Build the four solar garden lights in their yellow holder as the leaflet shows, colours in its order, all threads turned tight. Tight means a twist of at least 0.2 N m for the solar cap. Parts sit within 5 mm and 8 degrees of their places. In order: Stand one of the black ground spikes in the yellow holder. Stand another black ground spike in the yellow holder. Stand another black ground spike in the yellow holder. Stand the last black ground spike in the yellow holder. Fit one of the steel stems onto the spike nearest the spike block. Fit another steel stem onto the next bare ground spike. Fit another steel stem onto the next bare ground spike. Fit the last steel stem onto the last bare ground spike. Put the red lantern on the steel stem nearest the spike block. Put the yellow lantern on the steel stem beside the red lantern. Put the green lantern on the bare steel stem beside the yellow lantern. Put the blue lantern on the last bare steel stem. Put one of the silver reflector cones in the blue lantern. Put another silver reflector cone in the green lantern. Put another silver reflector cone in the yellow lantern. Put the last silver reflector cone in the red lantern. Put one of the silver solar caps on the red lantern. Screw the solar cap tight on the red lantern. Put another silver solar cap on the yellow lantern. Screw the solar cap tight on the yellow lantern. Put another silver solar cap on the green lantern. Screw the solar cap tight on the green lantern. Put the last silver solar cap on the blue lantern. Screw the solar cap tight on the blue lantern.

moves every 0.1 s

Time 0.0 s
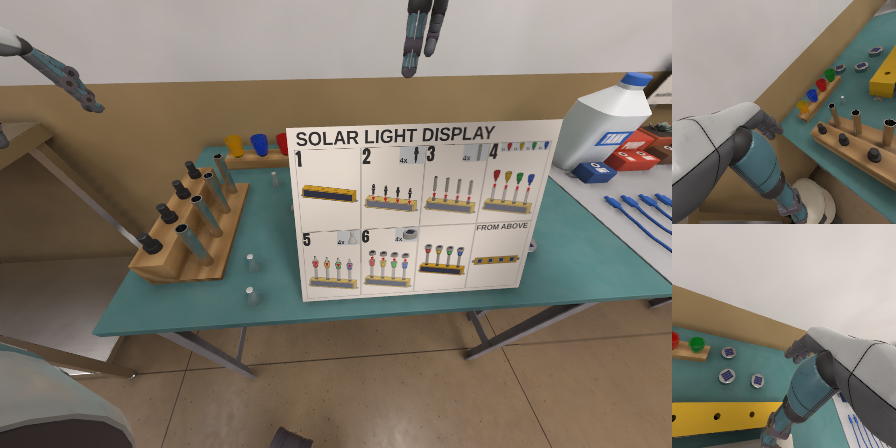C549 R535520365500600500536500593119t521486652i530630654m506630655e621493280 L378542350500600499465499406119t521514652i530370654m506370654e331562253

hold
R500498500 L500498500
R500494500e499506505 L500495500e501499503
R500489499e498509508 L500490499e502497505
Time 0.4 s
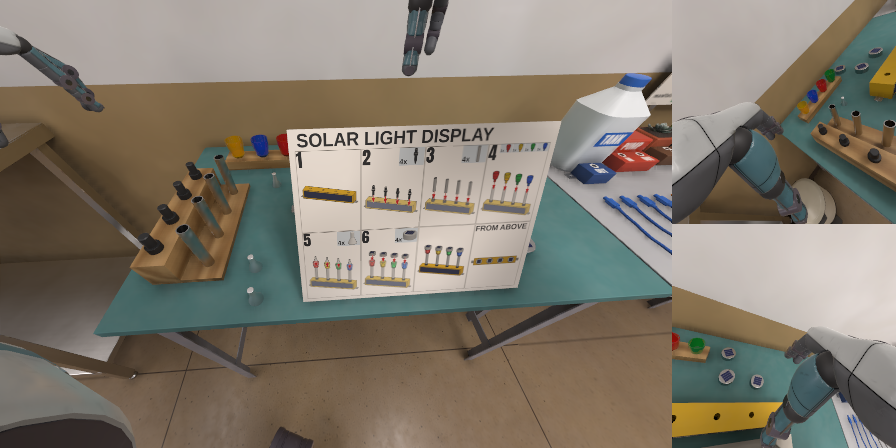C549 R535519365500600501536500593119t521486652i530630654m506630655e621495281 L378541350501600499465500406119t521514652i530370654m506370654e331564254

R500485499e497505507 L500485499e502492505
R500481500e496499506 L500481499e502488505
R499477500e495494505 L500477500e502483506
R499474500e495492504 L499473500e501480506
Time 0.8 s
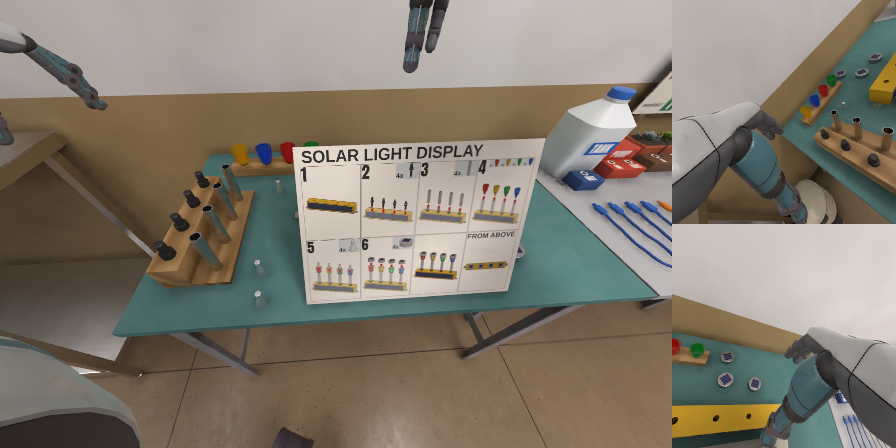C549 R536519367500600501536500593119t521486652i530630654m506630655e620504286 L379541352501600499465500406119t521514652i530370654m506370654e333567258

R499472499e494490504 L499472500500500500500e501479506
R500474500501500499500e495489503 L500474500e501480505
R501477500e496487501 L500477500e501481503
R500479500500500500500e497486501 L500478500e501481502
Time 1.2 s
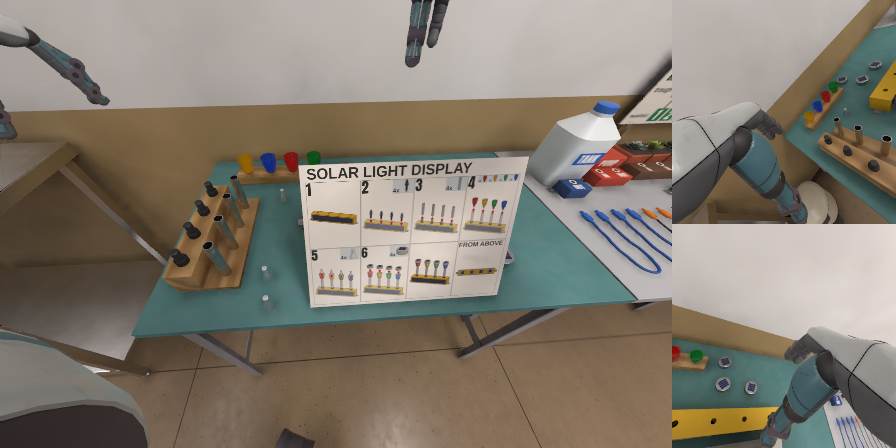C549 R537518369500600502536499593119t521486652i530630654m506630655e619509289 L380540354501600499465500406119t521514652i530370654m506370654e334568263

R500477500e496485501 L500476500e500480503
R500478500e496486501 L500478500501500500500e500481502
R500481500e497488501 L500482500e501484501
R499481500e496486501 L500481500e501483502
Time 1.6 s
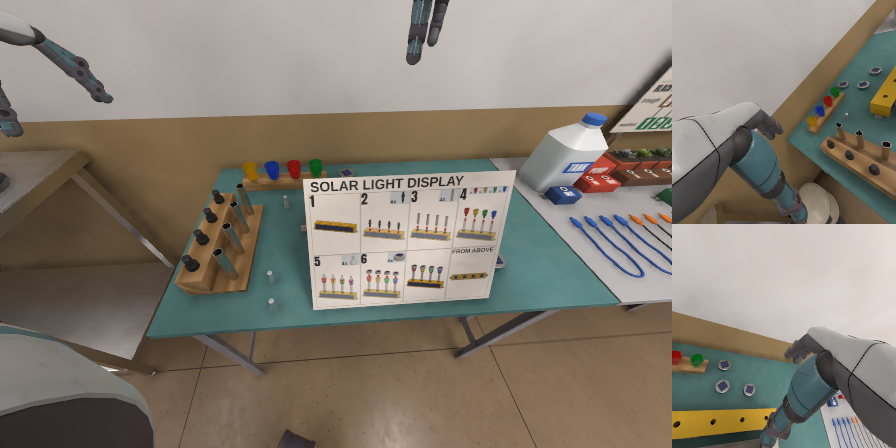C549 R538517371500600501536499593119t521486652i530630654m506630655e618512292 L380540356501600500465500406119t521514652i530370654m506370654e335569266

R499479500e496485500 L500479500e501481503
R500478500e496486500 L500478500e501481503
R501477500e496484500 L500477500e501480502
R500477500e496483499 L500477499e501479501
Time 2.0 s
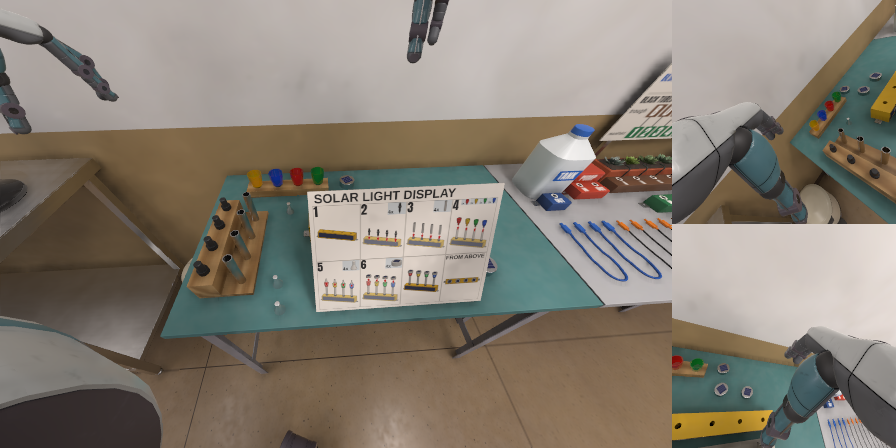C549 R538518374500600501536499593119t521486652i530630654m506630655e617515294 L381540358501600500465501406119t521514652i530370654m506370654e336571269

R500476499e496482499 L500476499e501478501
R499475499e495482498 L500476500e501478502
R499476500501500500500e495482498 L499476500e501478501
R500478500e495483497 L499478500e501479500
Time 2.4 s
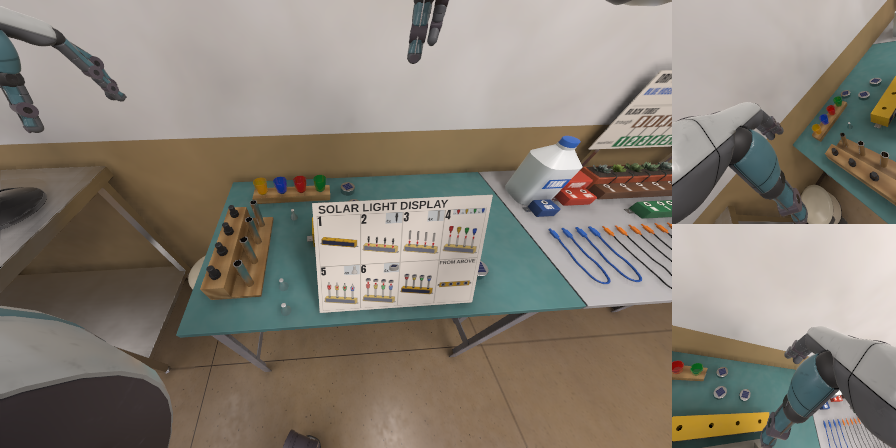C549 R540519377500600502536498593119t521486652i530630654m506630655e617519297 L383541362501600500465501406119t521514652i530370654m506370654e338573274

R500477500e495483497 L500477500e501478500
R500478500e494483497 L500477500e501478500
R500480500e493485496 L500479500e501479499
R501485500e493488495 L500484500e501482497
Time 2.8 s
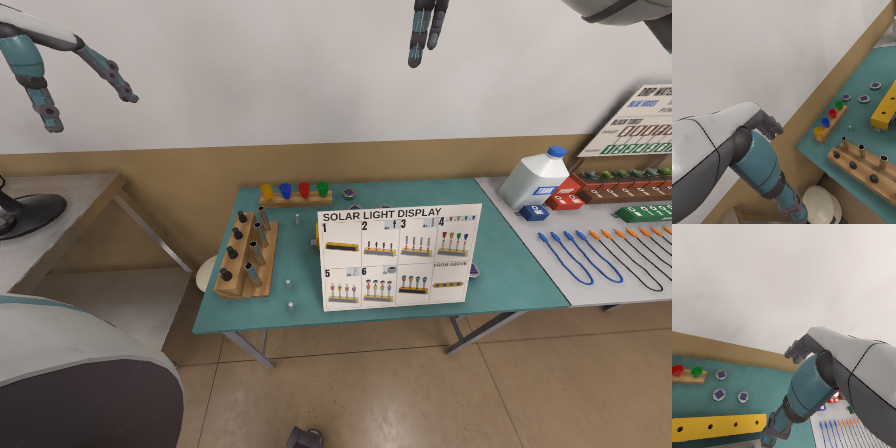C549 R542522383500600502536498593119t521486652i530630654m506630655e616524301 L385544368501600500465500406119t521514652i530370654m506370654e340575279

R500490501499500500500e494491495 L500488500e501486497
R500497502e493500498 L500494501499499500500e502492499
R501502503e494509502 L500500502e502498502
R501502502e497507503 L501501502500500500500e501501502
